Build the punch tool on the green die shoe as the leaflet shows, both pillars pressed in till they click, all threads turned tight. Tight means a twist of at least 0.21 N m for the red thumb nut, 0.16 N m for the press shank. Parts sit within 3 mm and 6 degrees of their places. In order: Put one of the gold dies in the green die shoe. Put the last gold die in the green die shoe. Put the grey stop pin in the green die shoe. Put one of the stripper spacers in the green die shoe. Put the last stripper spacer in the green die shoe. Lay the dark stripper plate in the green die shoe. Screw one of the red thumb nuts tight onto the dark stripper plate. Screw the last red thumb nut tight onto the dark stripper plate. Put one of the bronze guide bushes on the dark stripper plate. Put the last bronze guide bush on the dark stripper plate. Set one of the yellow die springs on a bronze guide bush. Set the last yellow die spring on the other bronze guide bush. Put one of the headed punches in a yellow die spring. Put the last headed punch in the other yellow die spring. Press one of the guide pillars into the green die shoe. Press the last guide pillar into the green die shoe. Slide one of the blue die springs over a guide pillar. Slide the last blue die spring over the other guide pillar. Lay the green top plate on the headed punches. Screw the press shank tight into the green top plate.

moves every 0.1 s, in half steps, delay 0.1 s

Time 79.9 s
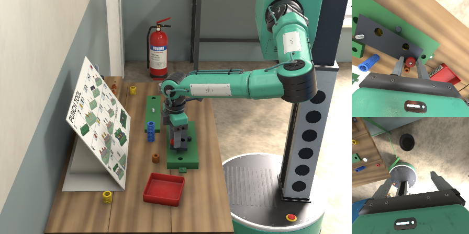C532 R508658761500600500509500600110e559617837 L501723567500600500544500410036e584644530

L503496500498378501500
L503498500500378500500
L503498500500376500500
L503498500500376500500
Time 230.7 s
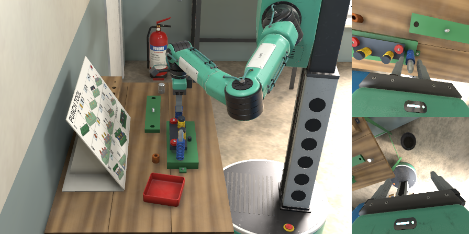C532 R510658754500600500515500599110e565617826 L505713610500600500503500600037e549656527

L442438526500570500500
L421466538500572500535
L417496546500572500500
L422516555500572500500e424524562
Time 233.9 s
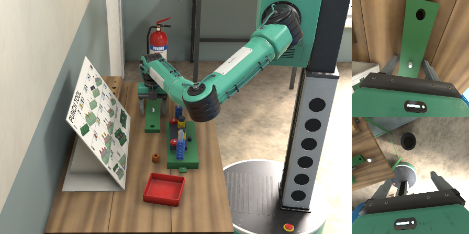C532 R510658754500600500515500599110e565617826 L481738636500600500600500501072e522674553

L502498499500500500460
L502496499500500500490
L502496499500500500490
L502496499500500500490
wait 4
L500480497
L501458492
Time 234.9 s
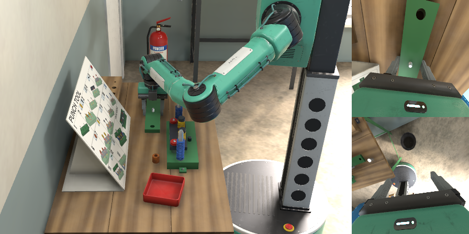C532 R510658754500600500515500599110e565617826 L481738636500600500600500501056e523674552

L499428471
L500400450
L503402430
L507416422
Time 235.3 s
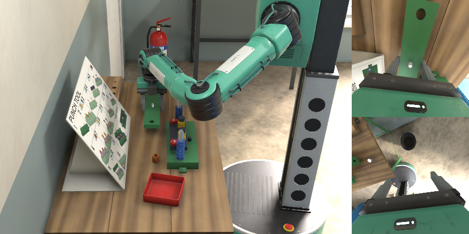C532 R509658754500600500515500599110e565617826 L481727630500600500600500501056e525669547

L513430416
L519432414
L528430417
L536428421
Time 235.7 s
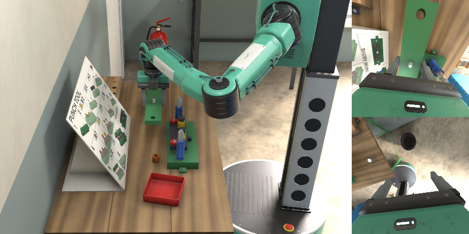C532 R509658753500600500515500599110e565617826 L483714613500600501600500500056e537659535

L546430424
L552432426
L560438430
L564446435
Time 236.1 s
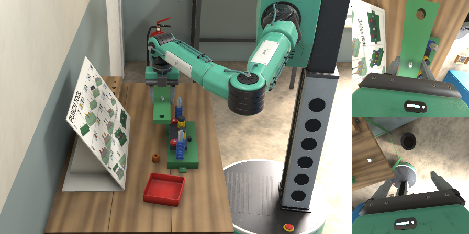C532 R509658753500600500515500599110e565617826 L492701596500600501600500500056e553650525

L564470448
L553492461
L533508478
L514510492
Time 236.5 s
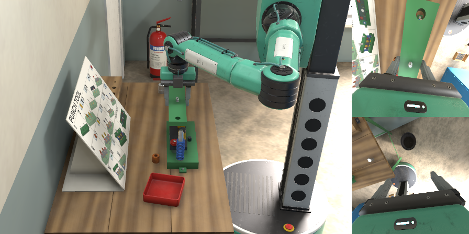C532 R510658753500600500515500599110e565617826 L504697584500600501600500501056e571641518

L506502501
L504492502
L504486502
hold
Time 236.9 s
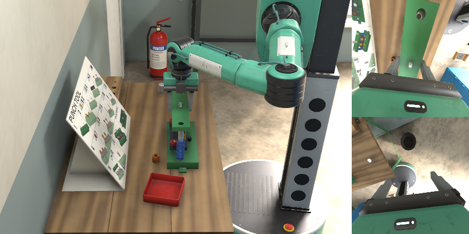C532 R509658753500600500515500599110e565617826 L506700583500600500600500501056e574640518

hold
hold
L502486503
L502486506
hold
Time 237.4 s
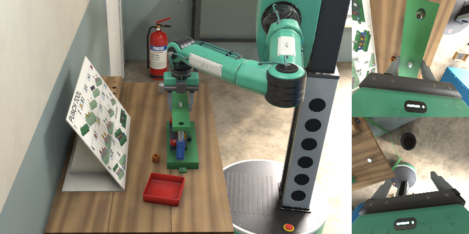C532 R509658753500600500515500599110e565617826 L506700583500600500600500501056e574640518

hold
hold
L504492502
L504498502501500502500
